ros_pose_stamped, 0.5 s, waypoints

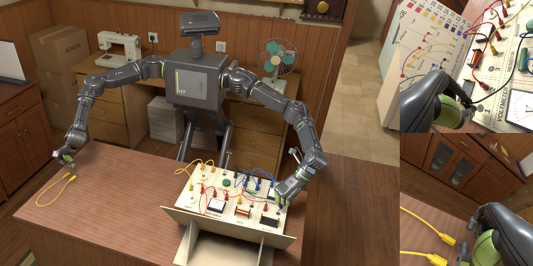R 554 -444 822, 0 0 -100, -20 -98 0, 13, tips 18 27 107, 18 66 108, 7 43 74, -10 40 66, -21 39 59. L 499 521 872, -1 1 -100, -69 72 1, 1, tips 13 -35 124, 16 -55 126, 6 -45 62, -10 -43 56, -22 -42 51. Base. Camera 1436 487 1827, -77 -25 -58, -32 95 1
right_pose: {position: {x: 0.5541, y: -0.4439, z: 0.8223}, orientation: {x: -0.995, y: 0.102, z: 0.000, w: 0.001}}
right_gripper: {position: 0.0125}
right_thumb: {thumb_x: 0.0175, thumb_y: 0.0274, thumb_z: 0.1067}
right_index: {index_x: 0.0176, index_y: 0.0663, index_z: 0.1080}
right_middle: {middle_x: 0.0067, middle_y: 0.0435, middle_z: 0.0736}
right_ring: {ring_x: -0.0098, ring_y: 0.0400, ring_z: 0.0659}
right_little: {little_x: -0.0214, little_y: 0.0393, little_z: 0.0595}
left_pose: {position: {x: 0.4992, y: 0.5210, z: 0.8718}, orientation: {x: 0.373, y: -0.928, z: -0.004, w: 0.003}}
left_gripper: {position: 0.0006}
left_thumb: {thumb_x: 0.0131, thumb_y: -0.0346, thumb_z: 0.1243}
left_index: {index_x: 0.0163, index_y: -0.0553, index_z: 0.1262}
left_middle: {middle_x: 0.0064, middle_y: -0.0452, middle_z: 0.0624}
left_ring: {ring_x: -0.0104, ring_y: -0.0430, ring_z: 0.0557}
left_little: {little_x: -0.0219, little_y: -0.0419, little_z: 0.0509}
base: {forward: 0.0000, left: 0.0000, turn_left: 0.000}

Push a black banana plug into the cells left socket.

right_pose: {position: {x: 0.5534, y: -0.4443, z: 0.8177}, orientation: {x: -0.995, y: 0.103, z: -0.001, w: 0.001}}
right_gripper: {position: 0.0127}
right_thumb: {thumb_x: 0.0176, thumb_y: 0.0273, thumb_z: 0.1067}
right_index: {index_x: 0.0176, index_y: 0.0663, index_z: 0.1081}
right_middle: {middle_x: 0.0067, middle_y: 0.0434, middle_z: 0.0730}
right_ring: {ring_x: -0.0099, ring_y: 0.0399, ring_z: 0.0659}
right_little: {little_x: -0.0208, little_y: 0.0393, little_z: 0.0588}
left_pose: {position: {x: 0.4979, y: 0.5199, z: 0.8694}, orientation: {x: 0.371, y: -0.929, z: -0.005, w: 0.002}}
left_gripper: {position: 0.0002}
left_thumb: {thumb_x: 0.0175, thumb_y: -0.0590, thumb_z: 0.1146}
left_index: {index_x: 0.0210, index_y: -0.0295, index_z: 0.1143}
left_middle: {middle_x: 0.0064, middle_y: -0.0452, middle_z: 0.0622}
left_ring: {ring_x: -0.0107, ring_y: -0.0434, ring_z: 0.0555}
left_little: {little_x: -0.0215, little_y: -0.0419, little_z: 0.0509}
base: {forward: 0.0000, left: -0.0001, turn_left: 0.000}
